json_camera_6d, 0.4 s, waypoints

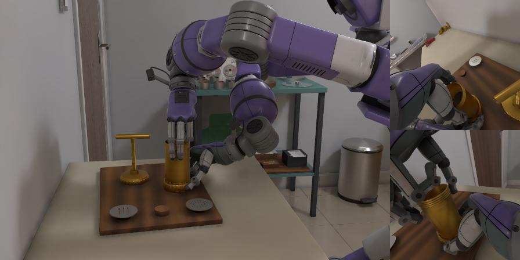R -35 121 1078, -64 73 -25, -56 -21 80, 44, tips 15 6 125, 15 86 125, 6 45 63, -10 43 56. L -43 43 1050, 0 96 28, -2 -28 96, 67, tips 15 -6 125, 24 -88 126, 6 -88 126, -10 -40 66. Camera 438, 0 -96 -27
{"right": {"position": [-0.035, 0.121, 1.078], "rotation": [-0.529, -0.651, -0.545, -0.561, -0.215, 0.800], "gripper": 0.044, "thumb": [0.015, 0.006, 0.125], "index": [0.015, 0.086, 0.125], "middle": [0.006, 0.045, 0.063], "ring": [-0.010, 0.043, 0.056]}, "left": {"position": [-0.043, 0.043, 1.050], "rotation": [-1.000, 0.009, -0.017, -0.019, -0.278, 0.961], "gripper": 0.067, "thumb": [0.015, -0.006, 0.125], "index": [0.024, -0.088, 0.126], "middle": [0.006, -0.088, 0.126], "ring": [-0.010, -0.040, 0.066]}}

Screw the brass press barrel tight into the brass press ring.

{"right": {"position": [-0.035, 0.122, 1.078], "rotation": [-0.528, -0.650, -0.546, -0.562, -0.215, 0.799], "gripper": 0.029, "thumb": [0.015, 0.036, 0.121], "index": [0.018, 0.054, 0.120], "middle": [0.006, 0.045, 0.063], "ring": [-0.010, 0.043, 0.055]}, "left": {"position": [-0.043, 0.043, 1.050], "rotation": [-0.997, 0.023, -0.068, -0.071, -0.277, 0.958], "gripper": 0.062, "thumb": [0.015, -0.009, 0.125], "index": [0.024, -0.085, 0.126], "middle": [0.007, -0.084, 0.126], "ring": [-0.010, -0.040, 0.065]}}
